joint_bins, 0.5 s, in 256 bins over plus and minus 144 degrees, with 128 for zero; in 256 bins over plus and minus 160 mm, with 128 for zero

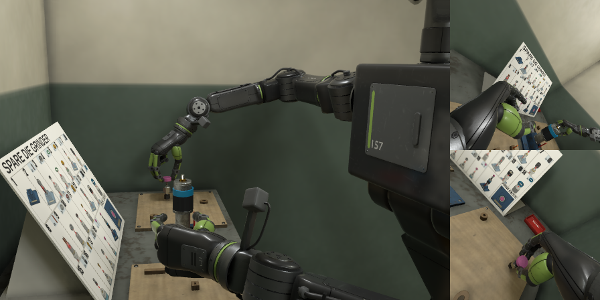R joints 70 96 -84 89 104 -41 -19, 410 -572 80, -1 0 -100, 100 9 -1, 20, tips 15 28 124, 23 63 125, 6 62 125, -10 43 56, -22 41 51. L joints 37 34 -52 96 124 -19 17, 499 -26 162, -18 -98 0, -98 18 0, 25, tips 15 -19 124, 15 -74 125, 7 -43 74, -10 -40 66, -21 -39 59. Torso joints 443. Base. Camera 651 617 415, -33 -92 -20, -94 33 2

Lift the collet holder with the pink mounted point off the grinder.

128 128 128 128 128 129 128 13 128 128 128 128 128 128 128 128 128 128 128 128 128 128 128 128 128 128 128 128 128 128 65 128 128 128 128 128 128 128 128 128 128 128 128 128 128 128 128 128 128 128
